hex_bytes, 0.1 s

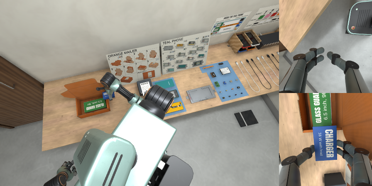R -250 939 396, -18 98 2, -23 -7 97, 49, tips 0 -33 145, 12 33 147, -12 33 146. L -452 951 -88, -19 95 23, 80 29 -52, 6, tips 0 12 145, 12 -11 146, -12 -11 147. Base. Camera 1094, -3 92 39, 100 3 0

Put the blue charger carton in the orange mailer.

800800800800800800BA8800800800800800800800800800800800800800800800F228008008008008008008008008008A98BC7FE
